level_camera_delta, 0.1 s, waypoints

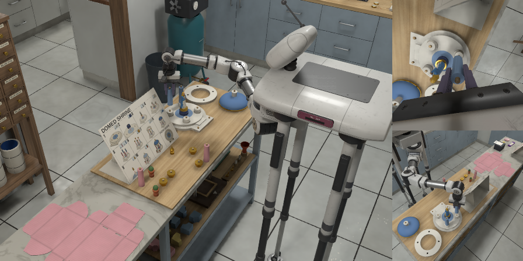R -137 1285 1995, 0 100 -1, -100 0 1, 26. Base. Camera 1477, 0 61 79, 100 0 0

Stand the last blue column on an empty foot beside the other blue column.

R497510503501500500474
